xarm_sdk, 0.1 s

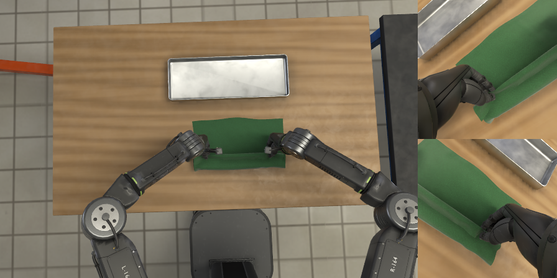R 498 -113 892, -56 17 -81, 82 3 -57, 0, tips 13 31 105, 21 43 105, 6 44 105, -8 34 54, -18 33 50. L 501 106 891, -57 -15 -81, -82 4 57, 0, tips 13 -31 105, 20 -44 106, 5 -43 105, -8 -34 55, -18 -33 49. Base. Camera 473 90 1939, 8 0 -100, -4 -100 -1
right.set_servo_cartesian([497.8, -112.8, 892.0, -145.0, -8.9, 85.8])
right.set_gripper_position(0)
right.move_thumb(12.9, 30.9, 104.9)
right.move_index(20.5, 43.0, 105.4)
right.move_middle(5.7, 43.6, 104.9)
right.move_ring(-8.0, 34.1, 54.4)
right.move_little(-18.2, 32.9, 49.7)
left.set_servo_cartesian([500.7, 106.1, 891.4, 144.7, -8.5, -87.1])
left.set_gripper_position(0)
left.move_thumb(12.9, -31.1, 104.8)
left.move_index(20.5, -43.5, 105.7)
left.move_middle(5.1, -43.3, 105.1)
left.move_ring(-8.1, -34.1, 54.6)
left.move_little(-17.9, -33.0, 49.2)
base.move(0.0, 0.0, 0.0)

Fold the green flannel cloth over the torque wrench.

right.set_servo_cartesian([501.1, -113.0, 897.8, -145.0, -8.8, 85.9])
right.set_gripper_position(236)
right.move_thumb(12.9, 16.9, 105.3)
right.move_index(22.1, 58.6, 107.0)
right.move_middle(5.7, 60.2, 106.5)
right.move_ring(-8.0, 34.1, 55.4)
right.move_little(-18.1, 32.9, 49.8)
left.set_servo_cartesian([504.0, 106.0, 896.7, 144.8, -8.6, -87.2])
left.set_gripper_position(233)
left.move_thumb(12.8, -17.0, 104.8)
left.move_index(21.5, -58.6, 106.7)
left.move_middle(5.6, -57.9, 106.1)
left.move_ring(-8.1, -34.0, 54.7)
left.move_little(-17.7, -33.0, 49.3)
base.move(-0.1, 0.1, 0.0)
